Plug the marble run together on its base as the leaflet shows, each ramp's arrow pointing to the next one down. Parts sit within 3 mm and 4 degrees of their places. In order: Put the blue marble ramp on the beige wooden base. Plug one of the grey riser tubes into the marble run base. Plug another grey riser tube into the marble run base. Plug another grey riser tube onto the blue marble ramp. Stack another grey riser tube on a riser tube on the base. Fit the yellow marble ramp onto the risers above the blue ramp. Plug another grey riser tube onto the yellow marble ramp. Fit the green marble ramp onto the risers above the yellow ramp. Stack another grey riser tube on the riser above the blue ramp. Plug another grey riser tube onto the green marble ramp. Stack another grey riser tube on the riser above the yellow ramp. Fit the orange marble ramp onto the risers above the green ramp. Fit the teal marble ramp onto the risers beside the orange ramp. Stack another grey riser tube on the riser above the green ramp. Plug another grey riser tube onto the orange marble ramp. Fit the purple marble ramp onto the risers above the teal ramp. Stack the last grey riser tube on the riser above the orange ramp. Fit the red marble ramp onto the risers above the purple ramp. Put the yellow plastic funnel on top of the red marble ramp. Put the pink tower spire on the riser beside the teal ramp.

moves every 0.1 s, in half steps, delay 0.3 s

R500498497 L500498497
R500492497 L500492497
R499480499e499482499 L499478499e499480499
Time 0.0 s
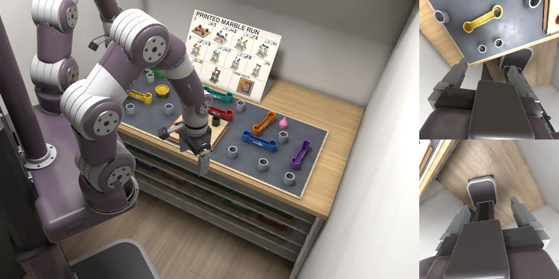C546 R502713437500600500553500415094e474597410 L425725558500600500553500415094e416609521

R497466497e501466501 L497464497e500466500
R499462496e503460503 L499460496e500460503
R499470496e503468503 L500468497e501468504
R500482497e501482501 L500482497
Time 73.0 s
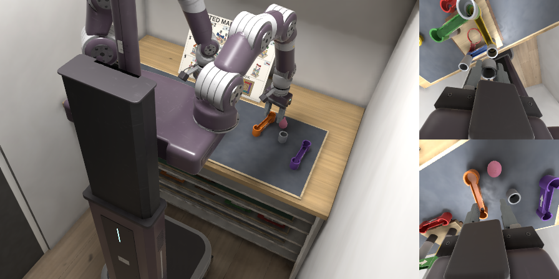C546 R579755535500600500578500437048e558637508 L508721515500600501542501409033e476602505

hold
hold
hold
hold
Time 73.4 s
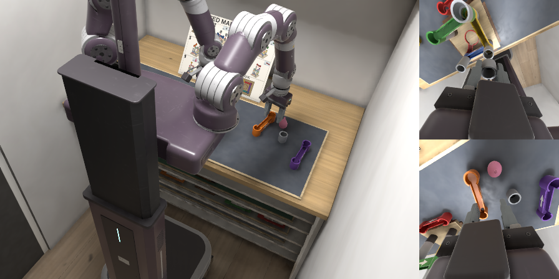C546 R579755535500600500578500437048e558638508 L511721513500600501542500409033e477603504

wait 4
R496498500 L496498500
hold
hold
hold
L496520502
L497542504
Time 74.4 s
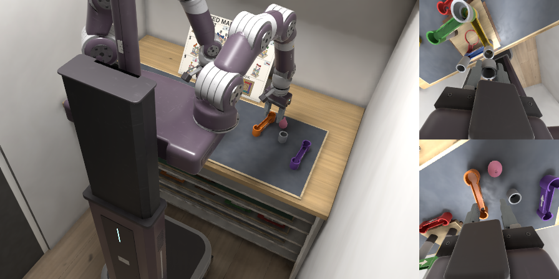C546 R579755535500600500578500437048e558638508 L511721513500600501542501409033e477602504

L499548503
L499542503
L498532501
L497522499
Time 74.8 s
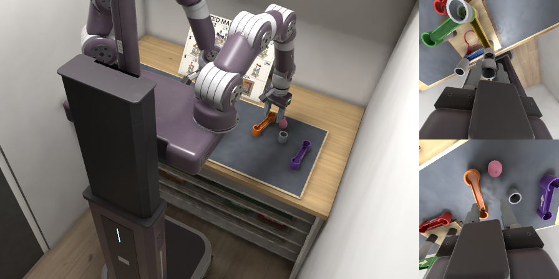C546 R579755535500600500578500437048e558638508 L511727514500600500542501409033e480606505

L496514497
L496512497
hold
hold
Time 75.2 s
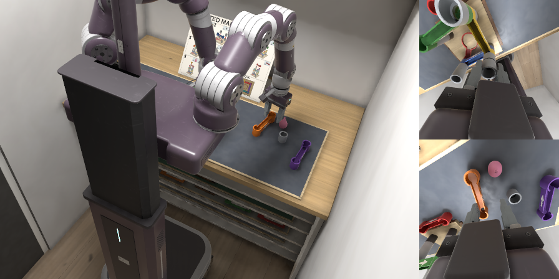C546 R579755535500600500578500437048e557637508 L511734514500600500542501409033e484612506

R478512511 L497502499500500500520
R461526519
R463530516 L497500499
R478528509 L497490499
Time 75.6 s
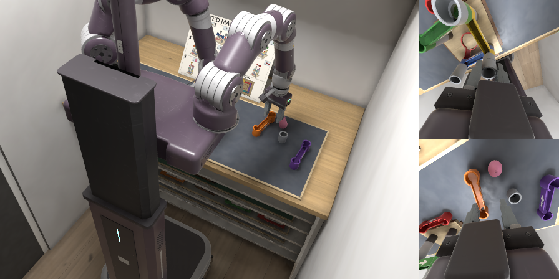C546 R579755535500600500578500437048e558638508 L511734514500600501542501409033e484613506

R490516503 L497466499
L498444505500502500500
R497498499 L503446534500508500500
L511458568500514500500
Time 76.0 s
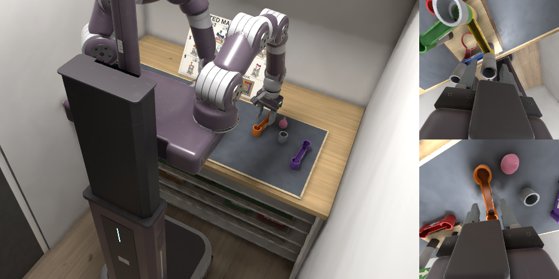C546 R572763539500600499578500437048e554643511 L511733514500600500542501409053e484612506

L516476590500520500500
L517492601500522500495
L518498605500522500500
L517500603503522501500
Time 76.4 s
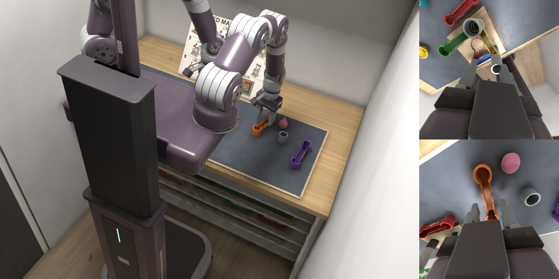C546 R572763539500600500578500437048e554644512 L513723524500600500534500406053e479605510

L516504604503524501500
L515514602502526499500
L516532595502526499500
L516550590502526499500
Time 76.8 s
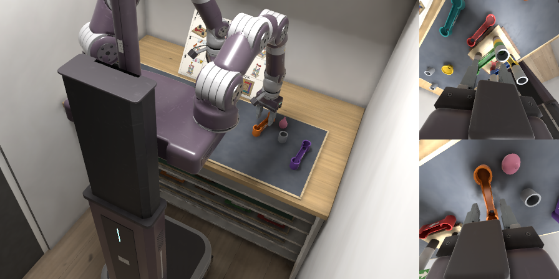C546 R572763539500600500578500437048e554644511 L517723547500600500517500402048e480610522

L511566577502524499500
L510580564504524498500
L509586558504524498500
L508588552503522496500
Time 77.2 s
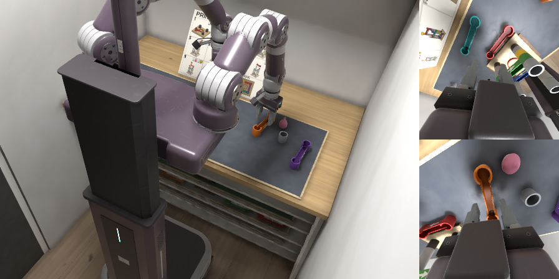C546 R572763539500600500578500437048e554644511 L520731568499600499498499400048e483622535

L506586548503522496500
L506580544502520499500
L503564530502516499500
L500544513503510496500
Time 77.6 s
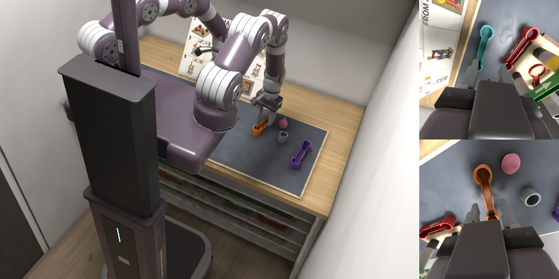C546 R572763539500600500578500437048e554644511 L522748579499600499482499402048e486643544

L500522504
L497506499502502499500
hold
hold
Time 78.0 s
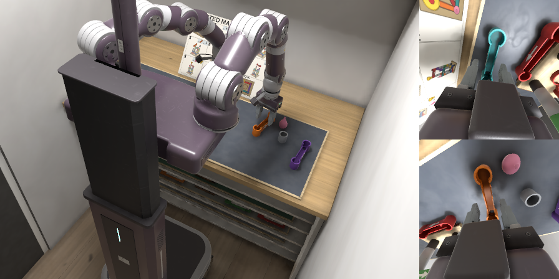C546 R572763539500600500578500437048e554644511 L523762586500600499470499404048e486661547

R498510501
R498522501
R499530498
R499532498 L499498498
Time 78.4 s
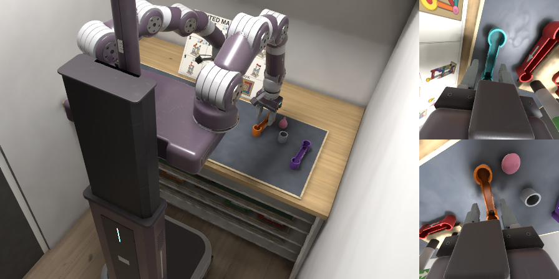C546 R572763539500600500578500437048e554644511 L523763586500600500470500405048e486662547

R497526499
R498516501
L497498499
R499500498
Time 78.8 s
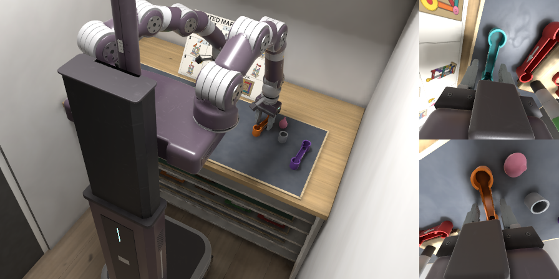C546 R572770539500600500578500437048e554650512 L523763586500600500470500405048e486662547

R499498498502500499460
R497498499500500500460
R497498499500500500467
hold
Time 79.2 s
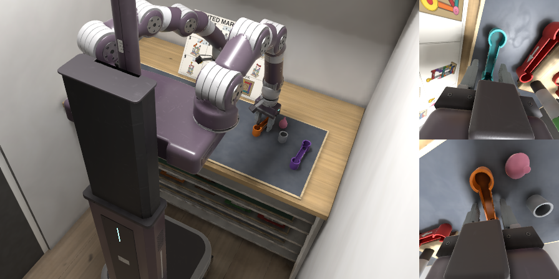C546 R572772539500600500578500437048e555652512 L523763586500600500470500405048e486662547

hold
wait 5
R499468498 L485480505
R497436499500496500500 L469464513
R486424498500478500500 L442466527
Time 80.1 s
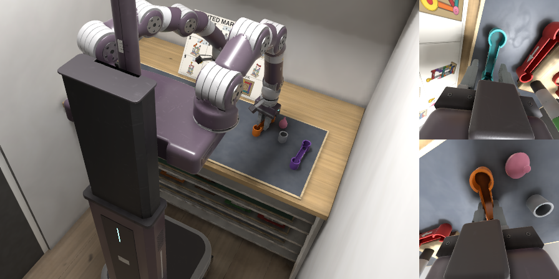C546 R572772539500600500578500437020e554652512 L523763586500600500470500405048e486662547

R474426497498460501500 L418474536
R466430499498446501500 L409478543
R462436499498436501500 L410480544
R462438499498432501500 L410478544
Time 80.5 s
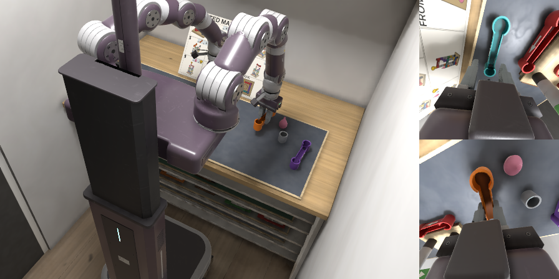C546 R571761539500600501582500443020e553642511 L517758589500600500470500405048e482654550

R462438499500432500500 L409478543
R461438497500432500500 L408478543
R461440497498434501500 L409478543
R459444498498434501500 L415480540
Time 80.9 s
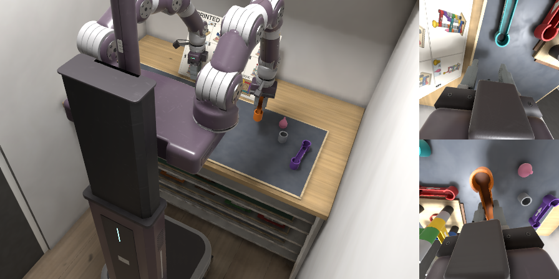C546 R564747539500600500599500485020e547628510 L497754599501600500470500405048e471647557

R459448498498432501500 L425484537
R455454495498432501500 L448498526
R452460497499432503500 L473512513
R447466497499432503500 L490512503
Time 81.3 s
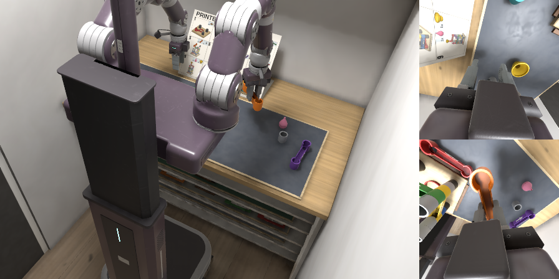C546 R555734540501600501593499536020e540616507 L477749609500600500470500405048e459643562

R445472496498432501500
R441480498500434500500
R437486498501434502500
R434492497499434503500 L499498498
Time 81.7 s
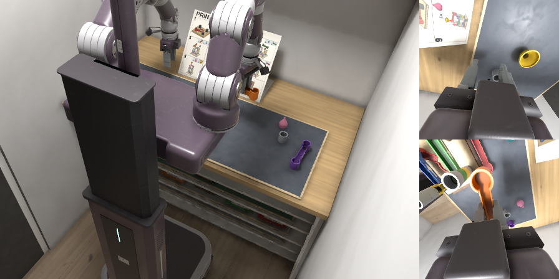C546 R544725539501600500563500578020e532609504 L470751613500600500470500405048e454645564

R431496496499432503500
R432498498501434502500
R431500496501434502500
R429500497498432501500
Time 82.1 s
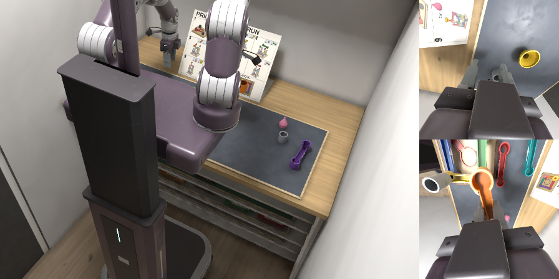C546 R531722539501600500517500599020e524605503 L470751613500600500470500405048e455645564

R429498497498432501500
R429498497499434503500
R429500497501434502500
R434500497501436502500
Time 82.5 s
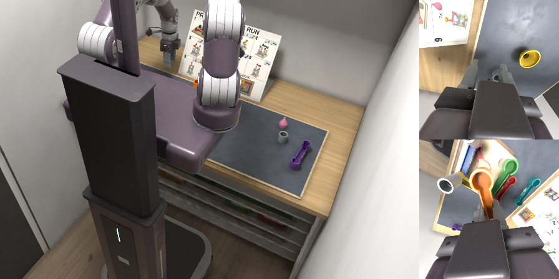C546 R517722539501600500473500596020e515605503 L470751613500600500470500405048e455645564

R438498497499442503500
R453498499499456503500
R468498498501470502500
R486498498501484502500
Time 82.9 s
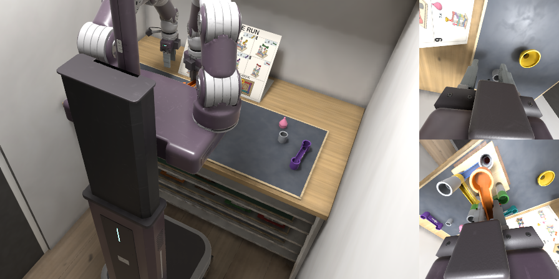C546 R500722539501600500425501566020e506605503 L470751613500600500470500405048e455645564

hold
R501500497
hold
hold
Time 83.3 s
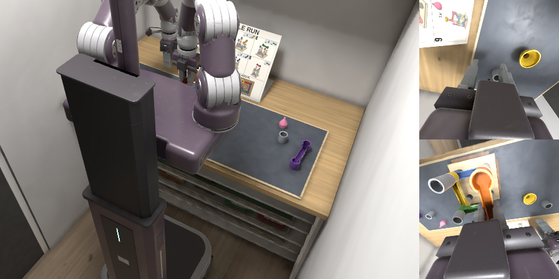C546 R492722539501600500411500546020e501606503 L469751613500600500470500405048e455645564

hold
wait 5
R504498496 L503496496
L504496496
hold
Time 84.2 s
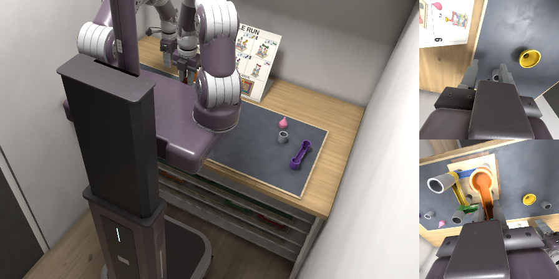C546 R492722540500600500411500545020e501606503 L470751613500600500470500405048e455645564

hold
hold
R501520497
R501542497
R501546497
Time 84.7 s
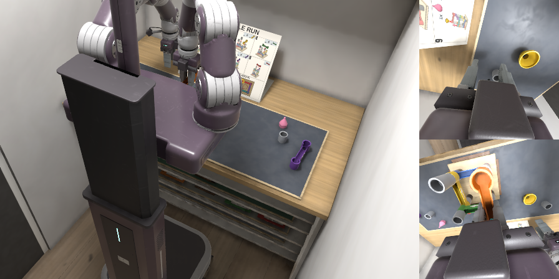C546 R493722539500600500411500545020e502606503 L470751613500600500470500405048e455645564

R501542497
R501532497
R501520497
R501514497
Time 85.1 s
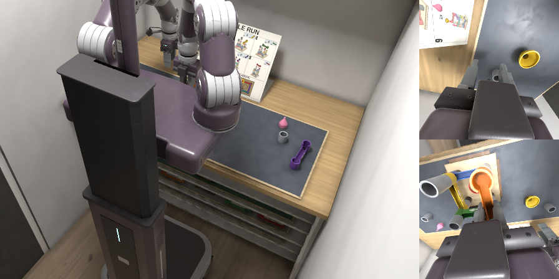C546 R493730539500600500411500545020e501611506 L470751613500600500470500405048e455645564

R501512497
R501506497
hold
hold
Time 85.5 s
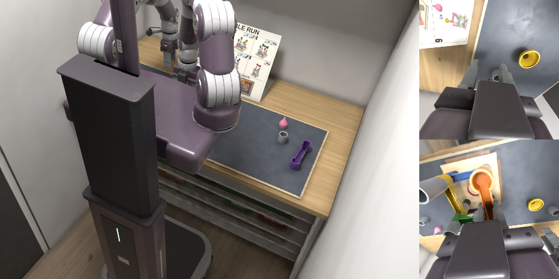C546 R493736539500600500411500545020e500616509 L470751613500600500470500405048e455645564

R501502497497500499521 L512500492
R501500497 L524502486
L530502483
R502490495501500502515 L533502481
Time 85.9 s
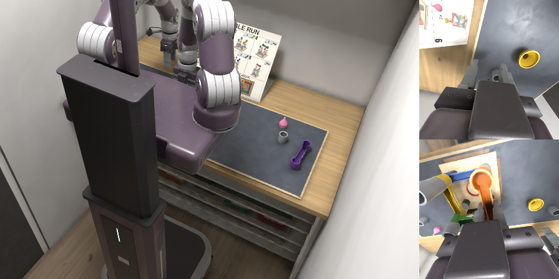C546 R493736540500600501411500545020e500616509 L470751612500600500470500405048e455645564

R500466496 L538504477
R504444496500502500500 L543506474
R528438493500510500500 L548506474
R553444490500518500500 L548506474
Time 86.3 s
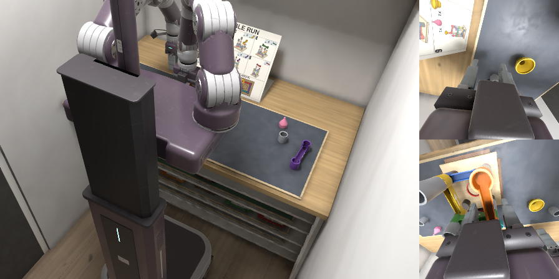C546 R493736540500600500411500545056e500616509 L476752610500600500470500405048e459645563

R577466484499528498500 L546504475
R595488480497534499500 L546504475
R601498479498536501500 L548506474
R602504481499536498500 L546506475
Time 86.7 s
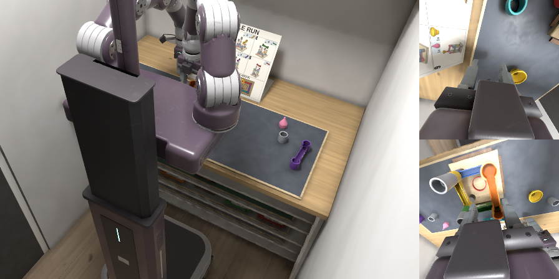C546 R499723539500600501414499551056e505606503 L486754604500600500470500405048e465647560

R601512479501538497500 L546506475
R599518480501538497500 L546506475
R597528479499538498500 L546506475
R593538481499536498500 L544506476
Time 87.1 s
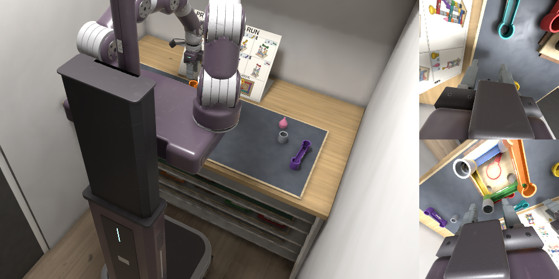C546 R517722535499600500428499570056e518604501 L495755600500600500470500405048e471649557

R590546483499536498500 L543506474
R588550483501538497500 L545506473
R585552482500538496500 L544506476
R585554482500536496500 L540506478
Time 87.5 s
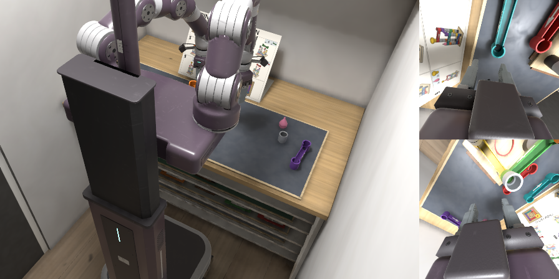C546 R541729531499600500454500589056e532608502 L507757594500600500470500405048e477652554

R586554484501536497500 L537506480
R585554482501536497500 L535506480
R585552482501536497500 L523510484
R583552483499536498500 L515510490
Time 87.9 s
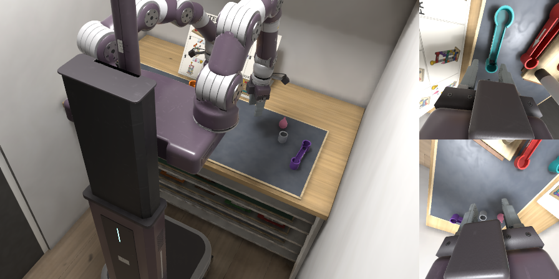C546 R558739528499600500477500597056e546619504 L516759590500600500470500405048e482655550

R581552484499536498500 L508512494
R572548487501532497500 L504512496
R547540490501524497500 L501506497
R521532494501516497500
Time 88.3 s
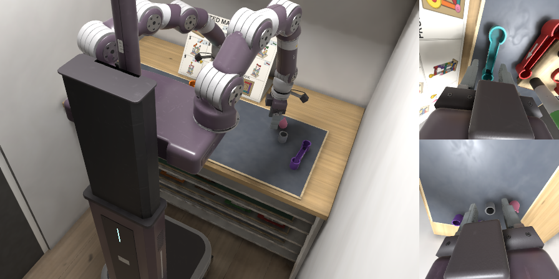C546 R580753524499600500508500600056e560632502 L523761586500600500470500405048e486659547

R507518496500508496500
hold
hold
R497498499500500500500
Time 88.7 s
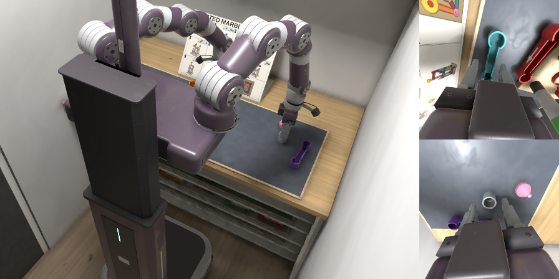C546 R591762522499600500526500596056e568642500 L524763586500600500470500405048e486662547

hold
hold
hold
hold
R496496500 L496498500
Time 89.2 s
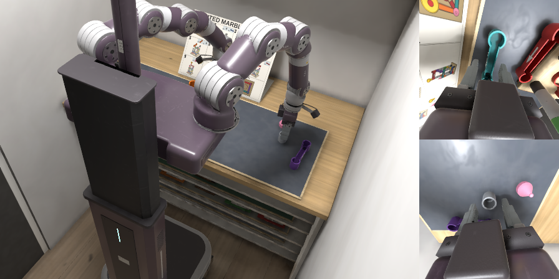C546 R591763522500600500527500596056e568643500 L524763586500600500470500405048e486662547

hold
R496498502 L496498500
hold
hold
L496498497
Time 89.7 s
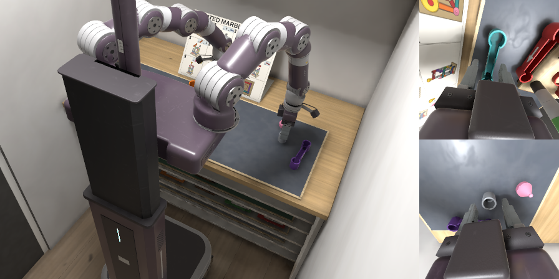C546 R591763522500600500527500596056e567643500 L524763586500600500470500405048e486662547

L496504496
L493516495
L491526495
R497496499 L494532496502502499500
L496530496
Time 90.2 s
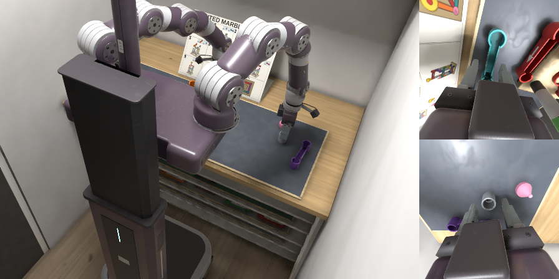C546 R591763522500600500527500596056e567643500 L523764586500600500470500405048e486662547

L496520497
L497510499
L497504499
hold
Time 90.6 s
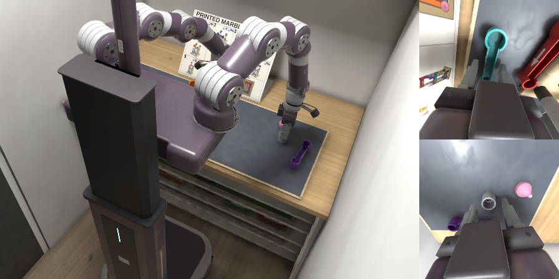C546 R591763522500600500527500596056e567643500 L523770585500600500469500405048e485668547

hold
L497498499499500498460
L497498499499500498460
L497496499500500500464
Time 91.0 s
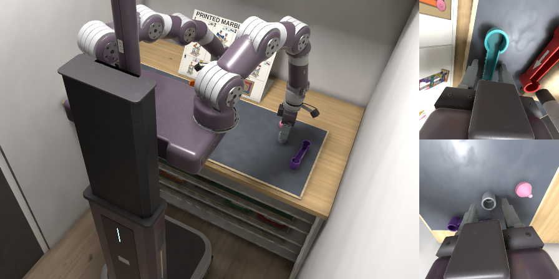C546 R591763522500600500527500596056e567643500 L523772585500600501469500405048e485670546

hold
hold
hold
hold
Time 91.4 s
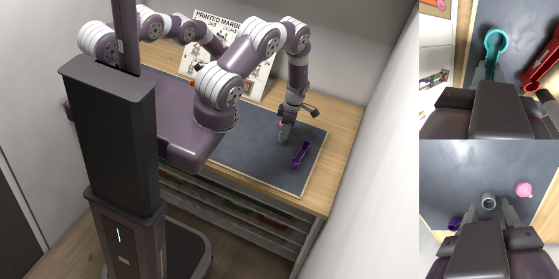C546 R591763522500600500527500596056e567643500 L522772585500600500469500405020e485670547

hold
L497472499
L496442497
L494418487
L488406475
L481408456498502501500
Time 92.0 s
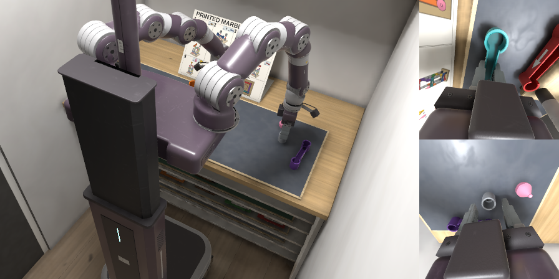C546 R591763522500600500527500596056e567643500 L523770585500600500469501405020e485667547

L474418439498506501500
L472424434499506503500
R497498499 L469424433499506503500
L469424433496506502500
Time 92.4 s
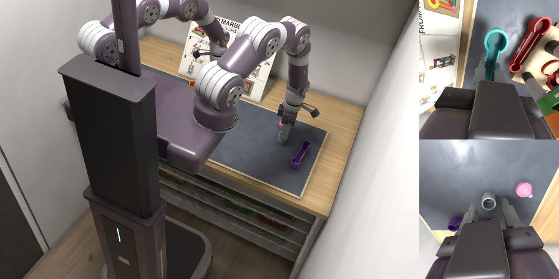C546 R591763522500600500527500596056e567643500 L521754581501600501469501405020e485644545

L471424432496504502500
L470426430498504501500
L468428427498506501500
L466436423498506501500
